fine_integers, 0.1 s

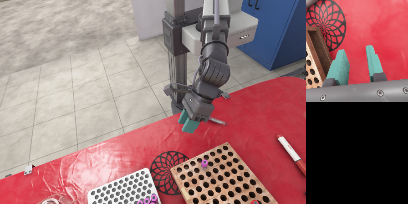R 500 -367 68, 14 -52 -84, -96 15 -25, 32. Camera 817 -530 561, -67 14 -72, 34 93 -13
49979,-36740,6753,17572,-21954,7553,3156

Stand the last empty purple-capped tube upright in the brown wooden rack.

48427,-35242,5427,17061,-24038,6068,3156
